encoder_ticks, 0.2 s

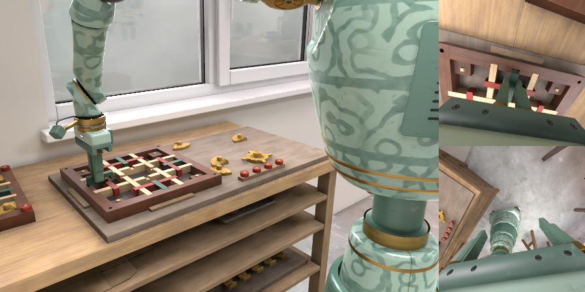R joints 98 47 -93 130 -122 108 -131, 346 -167 304, 0 0 -100, 0 -100 0, 110. L joints 66 100 -121 80 123 -40 -72, 145 670 66, 0 0 -100, 76 65 0, 13. Torso joints 405. Base. Camera -698 349 438, 94 2 -33, 2 -100 -1
3161,2578,994,3522,656,3272,553,110,2805,3181,671,2960,3453,1591,1228,13,405,0,0,2048

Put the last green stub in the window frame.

3161,2577,994,3522,656,3272,554,110,2805,3170,656,2949,3468,1606,1211,0,405,0,0,2048
